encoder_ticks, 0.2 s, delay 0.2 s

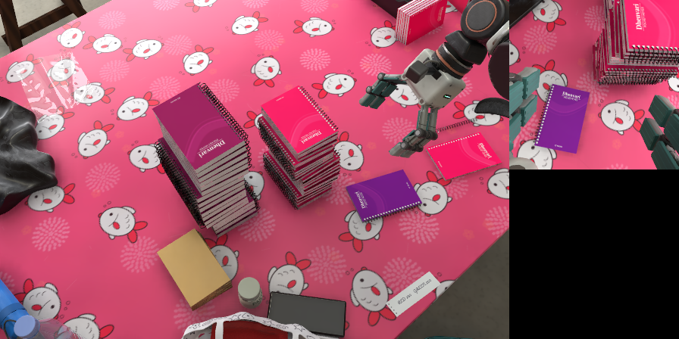R joints 63 28 142 36 88 92, 405 -411 207, 54 24 -81, 41 -91 -1, 114. Torso joints 98. Camera 552 149 929, 10 -53 -84, -99 -10 -6
2766,2362,3666,2458,3055,3100,114,98

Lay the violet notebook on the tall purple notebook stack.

2776,2447,3817,2435,3051,3104,114,98
